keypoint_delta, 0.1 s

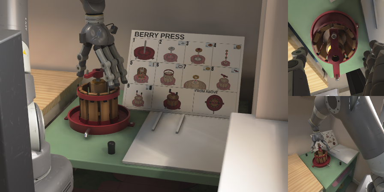R -150 510 1520, 3 100 -3, 76 -4 -65, 148, tips 0 -86 178, 30 91 178, 0 85 179, -30 92 178. Base. Camera 683, 0 36 93, 100 -1 0

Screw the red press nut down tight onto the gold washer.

R500500500496500503503500497t500494498i500500500m500505499r500499500 B500500500
